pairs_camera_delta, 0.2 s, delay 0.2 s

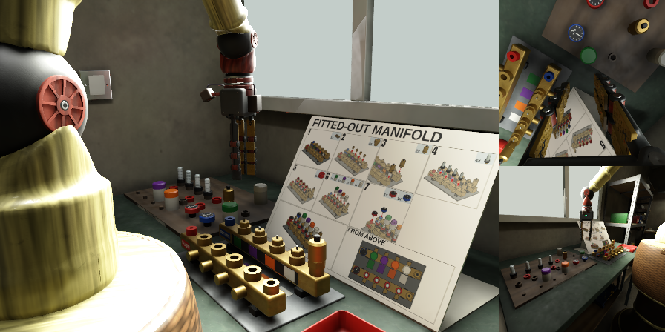R -17 5 918, 3 98 21, 38 -21 90, 41. Base. Camera 1215, -3 -97 -22

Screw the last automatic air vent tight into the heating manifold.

position x=-30 y=-4 z=+112 rotation rx=-0.7 ry=-39.6 rz=-8.5 | base forward=+0 left=+0 turn_left=+0.0
